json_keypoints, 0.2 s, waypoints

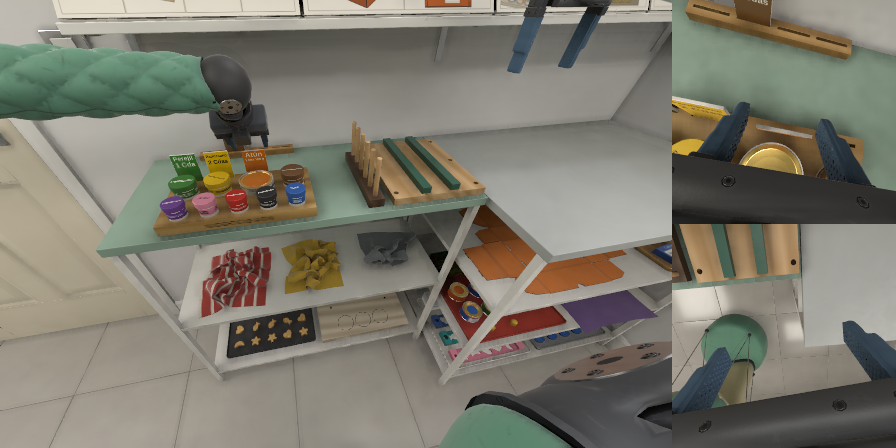R 504 -542 309, 0 0 -100, 0 -100 0, 110. L 785 -35 120, 63 -9 -77, -14 -99 0, 66. Base. Camera 138 -32 397, 70 -25 -67, -34 -94 0
{"right": {"points": [504.3, -542.7, 429.0, 504.1, -477.5, 309.1, 504.1, -607.5, 308.9]}, "left": {"points": [709.5, -24.0, 212.9, 779.2, -77.3, 120.4, 791.0, 7.7, 120.1]}, "base": [0.0, 0.0, 0.000]}

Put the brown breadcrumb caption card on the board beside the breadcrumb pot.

{"right": {"points": [504.5, -542.6, 428.9, 504.3, -477.3, 309.1, 504.3, -607.3, 308.8]}, "left": {"points": [740.7, -14.5, 223.3, 809.7, -66.0, 130.0, 821.0, 16.1, 129.9]}, "base": [-0.1, -0.2, 0.000]}
